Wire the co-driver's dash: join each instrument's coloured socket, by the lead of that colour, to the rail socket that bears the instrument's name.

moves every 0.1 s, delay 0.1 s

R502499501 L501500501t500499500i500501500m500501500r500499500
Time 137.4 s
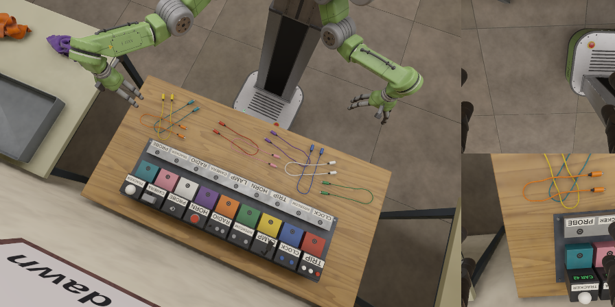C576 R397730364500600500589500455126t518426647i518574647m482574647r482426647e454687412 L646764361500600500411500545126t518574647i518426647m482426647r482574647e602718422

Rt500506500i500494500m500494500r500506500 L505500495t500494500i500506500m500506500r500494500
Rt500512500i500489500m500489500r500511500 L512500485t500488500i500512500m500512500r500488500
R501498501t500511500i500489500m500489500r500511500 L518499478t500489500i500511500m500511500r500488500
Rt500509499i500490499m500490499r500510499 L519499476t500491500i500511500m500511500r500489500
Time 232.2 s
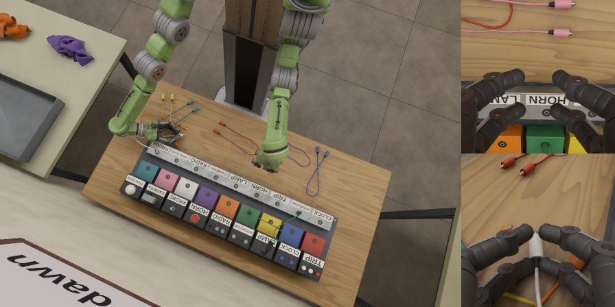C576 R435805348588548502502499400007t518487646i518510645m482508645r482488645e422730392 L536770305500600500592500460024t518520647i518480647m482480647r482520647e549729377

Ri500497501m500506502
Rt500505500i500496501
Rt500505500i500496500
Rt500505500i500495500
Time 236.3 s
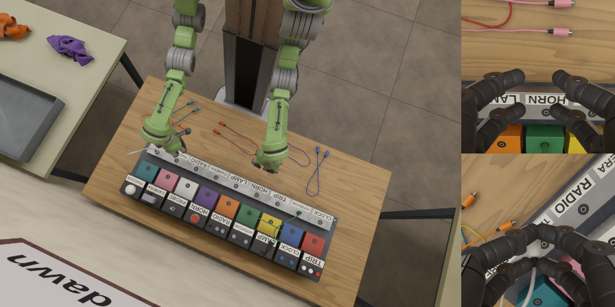C576 R447768320510599505543500410000t518495645i518504646m482505645r482487646e454722393 L536770304500600501592500460024t518520647i518480647m482480647r482520647e549729377

R512502469491490515500
R512503469490490514500
R512504469490490514500
R511506469489490514500
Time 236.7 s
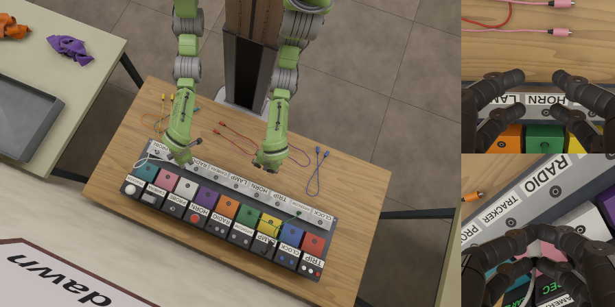C576 R451769307489599493555500417000t518495645i518504646m482505645r482487646e460726387 L536770304500600501592500460024t518520647i518480647m482480647r482520647e549729377

R510508470489490514500
R509513472488490513500
R508518475488490512500
R505523483489491511500
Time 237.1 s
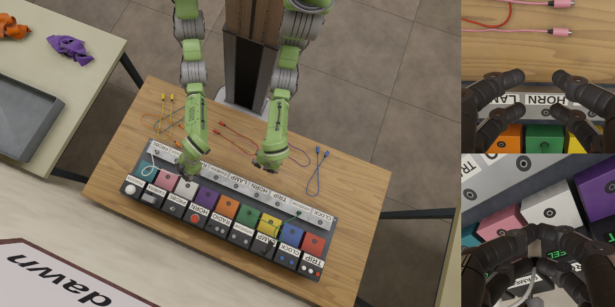C576 R455774293473593476566500425000t518495645i518504646m482505645r482487646e465729384 L536770304500600501592500460024t518520647i518480647m482480647r482520647e549729377

R502526492490492509500
R500523498493495505500
R500517500497498502500
R499508501
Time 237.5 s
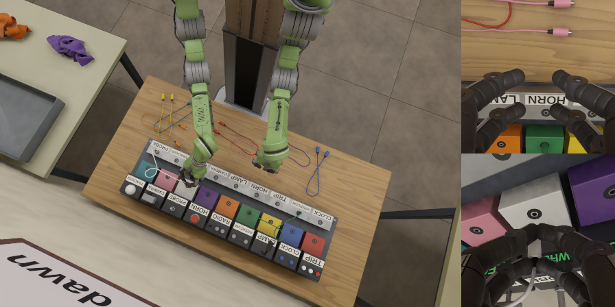C576 R456783289466587463573500432000t518495645i518504646m482505645r482487646e468735388 L536770304500600501592500460024t518520647i518480647m482480647r482520647e549729377

hold
R499501502
R500500501
R500501501
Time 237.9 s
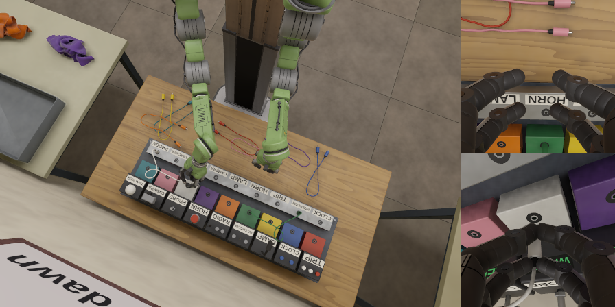C576 R456784289466586463573500432000t518495645i518504646m482505645r482487646e468735389 L536770304500600501592500460024t518520647i518480647m482480647r482520647e549729377

R499506500
R498512500
R498513500
R499510501
